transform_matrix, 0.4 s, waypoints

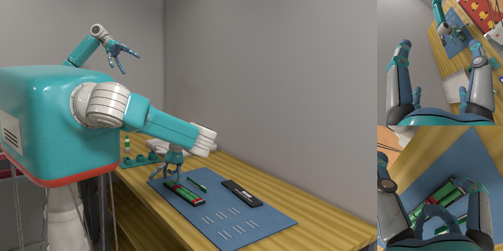R 420 -73 49, -17 2 -98, 98 -13 -17, 67, tips 0 -98 106, 42 0 124, 0 -17 79, -41 0 125. L 460 297 507, 14 -81 -57, -97 0 -25, 126, tips 0 73 123, 73 0 123, 0 -73 123, -73 0 123. Camera -359 -981 619, 67 69 -27, 72 -69 1
right matrix: 0.136 0.976 -0.172 0.420 0.991 -0.134 0.023 -0.073 0.000 -0.174 -0.985 0.049; gripper: 0.067; thumb: 0.000 -0.098 0.106; index: 0.042 0.000 0.124; middle: 0.000 -0.017 0.079; ring: -0.041 0.000 0.125
left matrix: -0.200 -0.969 0.144 0.460 -0.592 0.002 -0.806 0.297 0.781 -0.247 -0.574 0.507; gripper: 0.126; thumb: 0.000 0.073 0.123; index: 0.073 0.000 0.123; middle: 0.000 -0.073 0.123; ring: -0.073 0.000 0.123

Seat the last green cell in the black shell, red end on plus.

right matrix: 0.136 0.975 -0.177 0.416 0.990 -0.142 -0.022 -0.108 -0.047 -0.172 -0.984 0.055; thumb: 0.000 -0.098 0.105; ring: -0.040 0.000 0.125
left matrix: -0.200 -0.969 0.144 0.459 -0.592 0.003 -0.806 0.297 0.781 -0.246 -0.574 0.507
